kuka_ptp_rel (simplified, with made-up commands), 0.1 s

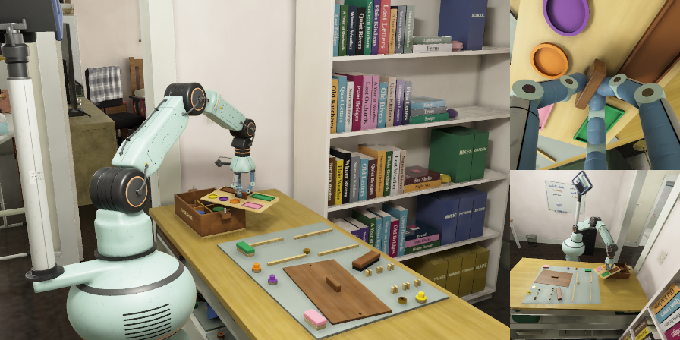R joints 56 49 68 7 58 0, 358 -522 953, 3 0 -100, 51 -86 2, 5, tips 0 -18 145, 7 4 143, -3 4 145. Torso joints 304. Base. Camera -1361 248 1586, 87 -41 -28, -43 -90 -1

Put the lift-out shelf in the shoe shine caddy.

PTP_REL {A1 -2.02, A2 0.30, A3 -0.86, A4 -0.50, A5 0.40, A6 6.32}
GRIP(16.4)
